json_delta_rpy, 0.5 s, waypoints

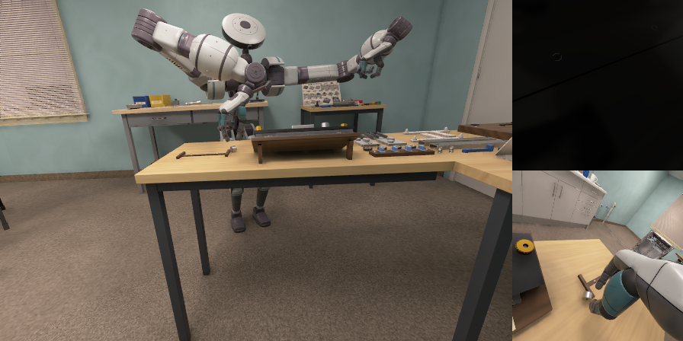R 702 -223 821, 1 -4 -100, 23 -97 5, 14, tips 21 34 153, 23 82 155, 8 54 93. L 521 570 1018, -1 0 -100, 33 94 0, 4, tips 25 -41 134, 26 -75 135, 9 -54 93. Base. Camera 1579 -406 969, -91 28 -31, 31 95 -5

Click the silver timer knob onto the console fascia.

{"right": {"position": {"x": -1.6, "y": -2.7, "z": -3.0}, "rotation": {"roll": 0.0, "pitch": 0.1, "yaw": 8.6}, "grip": 0.12, "thumb": {"thumb_x": 0.2, "thumb_y": -0.7, "thumb_z": -0.5}, "index": {"index_x": -0.3, "index_y": 0.5, "index_z": 0.0}, "middle": {"middle_x": 0.0, "middle_y": -0.1, "middle_z": 0.1}}, "left": {"position": {"x": 0.1, "y": 0.1, "z": -0.1}, "thumb": {"thumb_x": -0.1, "thumb_y": 0.2, "thumb_z": 0.0}, "index": {"index_x": -0.4, "index_y": 0.0, "index_z": 0.0}, "middle": {"middle_x": 0.0, "middle_y": -0.6, "middle_z": -0.3}}}
